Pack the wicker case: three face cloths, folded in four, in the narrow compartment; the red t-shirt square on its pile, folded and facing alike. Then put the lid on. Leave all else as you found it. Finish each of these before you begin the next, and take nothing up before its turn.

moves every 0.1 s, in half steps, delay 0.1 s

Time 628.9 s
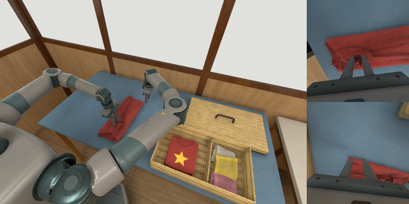C546 R488692440488598515470510405037e523617349 L434710399513599495538500593028e345631427

hold
L499498498500500500492
hold
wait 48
L499498498500500500490
L499498498500500500490
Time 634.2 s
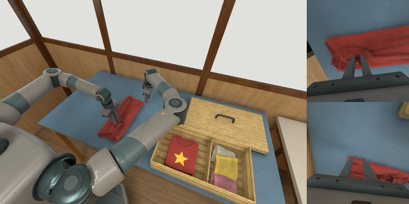C546 R488692440488598515470510405037e523617349 L434710399513599495538500593011e345631427

hold
hold
L497498500502500499495
L497498500502500499495
hold
hold
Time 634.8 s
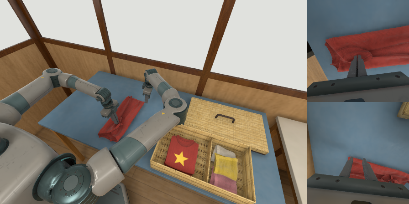C546 R488692440488598515470510405037e523617349 L434710399513599495538500593003e345631427

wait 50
L501496494500500503500
L502492493501500504500
L508488491503500510500
L511484489505500514500
L512486486508500517500
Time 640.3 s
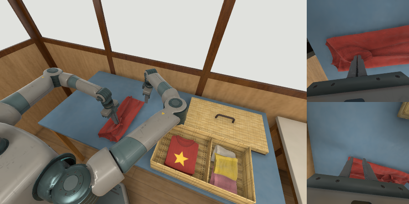C546 R488692440488598515470510405037e523617349 L435709399511599496538500593003e348630427

L513488485509500518500
L512494483509500521500
L513498485510500523500e579478482
L514502482511500524500
L514506482512500526500
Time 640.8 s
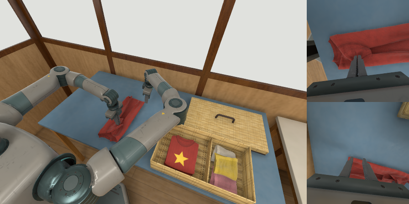C546 R488692440488598515470510405037e523617349 L438707395495600502538500593003e366624423

L513506480511500527500
L511508481510500525500
L509506485507500520500
L506504488507500515500
hold
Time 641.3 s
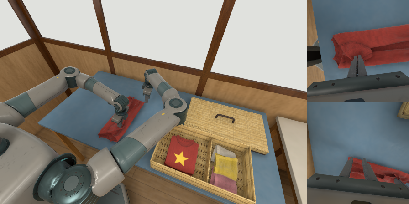C546 R488692440488598515470510405037e523617349 L441709392477597509538500593003e381623417

hold
hold
hold
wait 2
L494494502
L486486505499500496500
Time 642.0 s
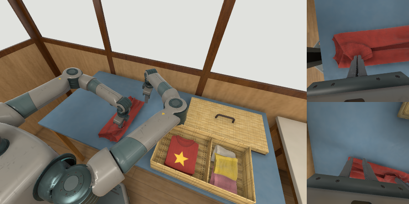C546 R488692440488598515470510405037e523617349 L442709391474596510538500593003e383623416

L477474513498500494500
L469464516497500492500
L462456519495500491500
L456454521497500490500
L453456524497500490500
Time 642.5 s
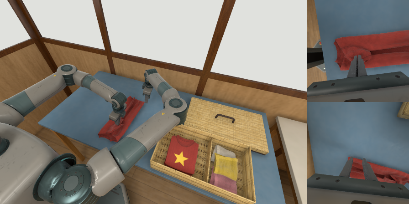C546 R488692440488598515470510405037e523617349 L436702395480598508538500593003e372619421

L450462523495500491500
L445468524497500492500
L443474524497500492500
L437478526497500492500e415484517
L432482527495500494500
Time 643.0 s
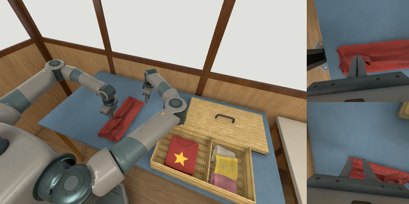C546 R488692440488598515470510405037e523617349 L426696400486599506538499593003e359616425

L431484528496500495500
L437486526496500495500
L449490519
L463492514
L478494507
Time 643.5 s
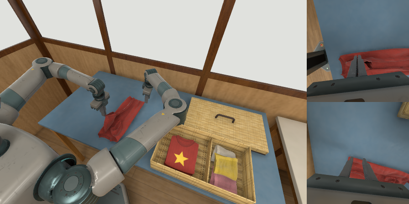C546 R488692440488598515470511405037e524617349 L412693406490599504538500593003e339614428

hold
L502500496
L512504493502500503500
L523508487504500505500
L533512484505500509500
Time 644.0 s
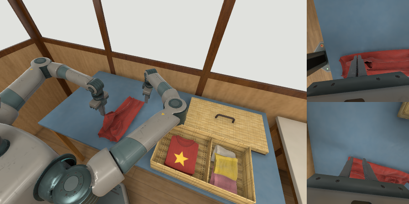C546 R488692440488598515470510405037e523618349 L412694406489599504538500593003e339614428

L543516480504500512500
L547518479505500514500
L547520479507500512500
L544520479507500512500
L539522482507500512500
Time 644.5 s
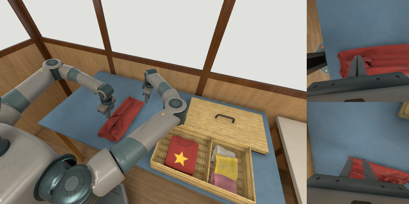C546 R488692440488598515470510405037e523617349 L422698402479598508538500593003e358616425

L537526482505500514500
L535530483505500514500
L535532483505500514500
L533532484506500511500
L530530487506500511500e559516475
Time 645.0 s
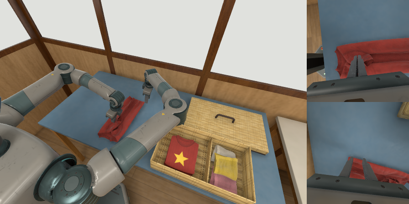C546 R488692440488598515470510405037e523617349 L431704398469594512538501593003e374620420

L521524489505500509500
L514518492
hold
L502504499
hold
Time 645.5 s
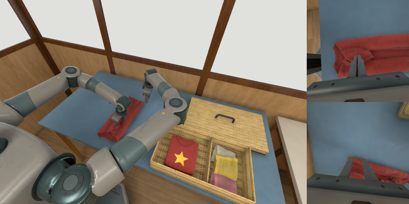C546 R488692440488598515470510405037e523616350 L434708397465593514537500593003e381622417

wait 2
L500502497
L502508496
L505512496
L506512495500500500507
L505508496
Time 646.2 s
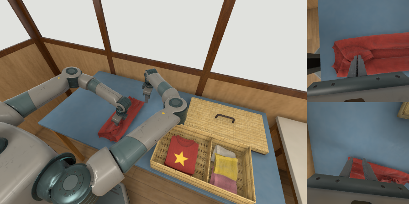C546 R488692440488598515470510405037e523616349 L435710396466593514538500593004e382623416

L503504498500500500509
L502500499
L500498497502500499509
L502498496
L502496496
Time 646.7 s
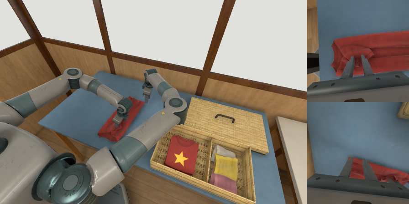C546 R488692440488598515470510405037e523616350 L436711396465593514537500593028e383624416

L505492496500500500500
L506488495500500500503
L511480494
L512474493
L512468493
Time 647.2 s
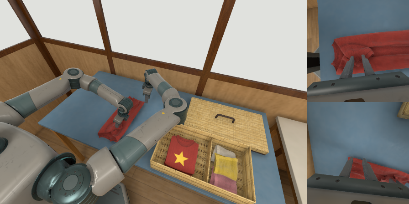C546 R488692440488598515470510405037e523616350 L438709395466593514537500593031e385622415

L509468495
L499468506499500496500
L489468519495500491500
L475466537493500480500
L465466550489500473500
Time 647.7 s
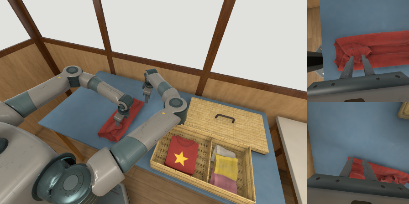C546 R488692440488598515470511405037e523616350 L439703397468594513538500593031e381618417

L460466559487500470500
L461470560487500470500
L468476550489500473500
L475482537493500480500
L485490519496500488500
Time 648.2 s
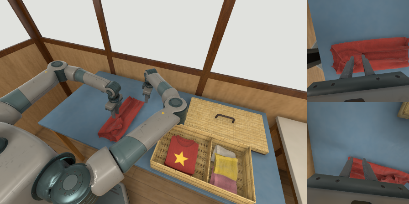C546 R488692440488598515470511405037e523616349 L431697408489599505538500593031e356617426

hold
hold
L499498498
hold
hold
R496498501498500501500 L499498511499500498500
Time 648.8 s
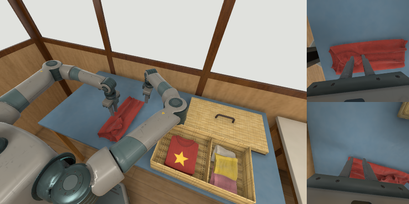C546 R488692440488598515470510405037e523616349 L430696410492600503538500593031e353617426

R494500502498502501497 L500500526498500497500
R490504507497504502500 L503500550497500492500
R487506510496506501500 L508502572496502488500
R485508514494508502500 L510502595495502484500
R482510516493508500500 L513504611494502482500
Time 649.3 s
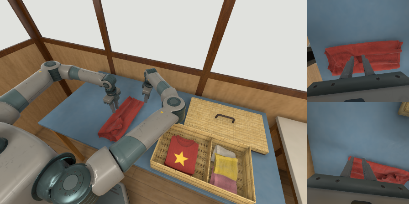C546 R487693442487598512467507406034e521617352 L432696421498600501538500592031e349619427

R482514519491508502500 L513506621494502482500
R480516520491508502500 L515508625494504482500
R480516520492508503500 L515508622494504482500
R480516520494508502500 L518508615497502482500
R482518519496506501500 L518508599497502487500
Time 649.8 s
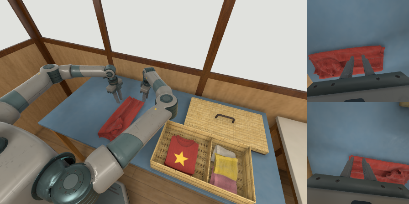C546 R483697447485599507461501408034e513620359 L435698447510599494540501591031e346625427

R483520518497506500500 L519508584500500490500
R485524514 L520516565
R485528514 L520524553
R485536514 L525532542502500499500
R485540517 L524540537
